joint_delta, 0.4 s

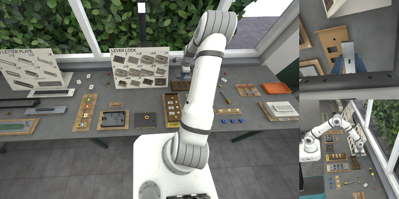R joints 15 44 95 0 40 -98, 621 -153 80, 1 0 -100, 99 -13 1, 29. Torso joints 545. Base. Camera -6 145 742, 54 -4 -84, -7 -100 0

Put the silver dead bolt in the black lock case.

R453415681498405536471 B500500500
